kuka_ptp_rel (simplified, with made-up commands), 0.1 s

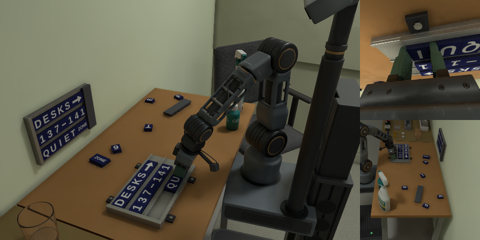R joints -42 -4 136 -21 38 63, 331 187 31, 30 -2 -95, 10 99 1, 33. Torso joints 467. Base. Camera 111 970 690, 24 -84 -49, -96 -27 0

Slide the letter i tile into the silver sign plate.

PTP_REL {A1 -0.19, A2 0.35, A3 -0.36, A4 -0.03, A5 0.06, A6 0.21}
GRIP(48.0)
